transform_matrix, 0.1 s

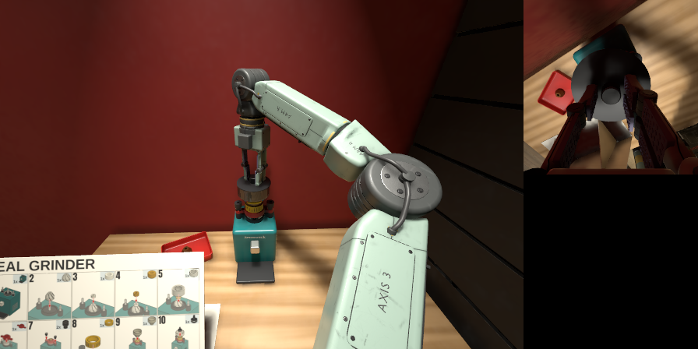R 702 215 306, 0 0 -100, -16 -99 0, 33. Base. Camera 242 30 576, 83 29 -47, 33 -94 0
matrix: 0.988 -0.157 0.000 0.702 -0.157 -0.988 -0.004 0.215 0.000 0.004 -1.000 0.306; gripper: 0.033
base: 0.000 0.000 0.000

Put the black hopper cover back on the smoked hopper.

matrix: 0.988 -0.157 0.000 0.701 -0.157 -0.988 -0.003 0.216 0.001 0.003 -1.000 0.318; gripper: 0.039
